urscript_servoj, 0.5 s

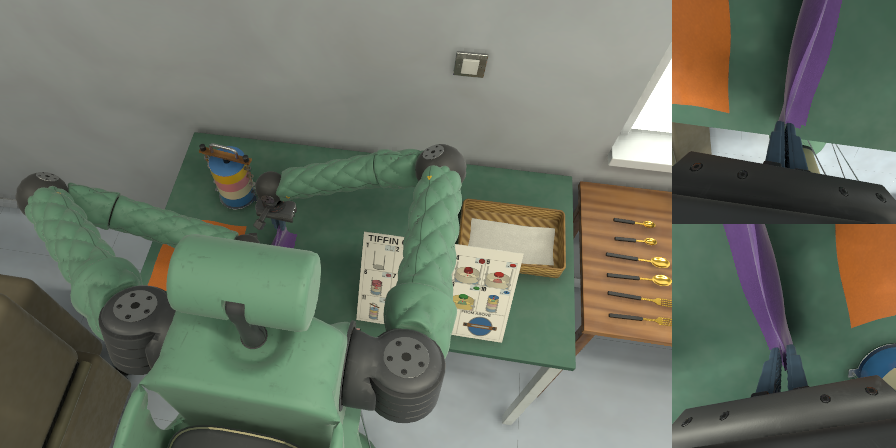R joints 80 6 -115 92 -102 64 -86, 642 191 92, 0 1 -100, 6 100 1, 9. L joints 70 54 -117 133 50 -69 86, 436 206 92, 0 0 -100, -6 -100 0, 2. Torso joints 886. Base. Camera -232 -228 1672, 49 14 -86, 19 -98 -5
servoj([1.3988, 0.0997, -2.0081, 1.5973, -1.7809, 1.1166, -1.4924]) # right
rq_move(234) # right
servoj([1.2304, 0.9426, -2.0353, 2.3145, 0.8756, -1.2069, 1.4947]) # left
rq_move(250) # left
set_torso([0.886])
set_base([0.000, 0.000, 0.0000])

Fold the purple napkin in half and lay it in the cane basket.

servoj([1.3378, 0.0138, -2.0166, 1.4712, -1.7923, 1.0971, -1.5130]) # right
rq_move(239) # right
servoj([1.1874, 1.0058, -2.0601, 2.2549, 0.8275, -1.1296, 1.4190]) # left
rq_move(244) # left
set_torso([0.887])
set_base([0.000, 0.000, -0.0002])
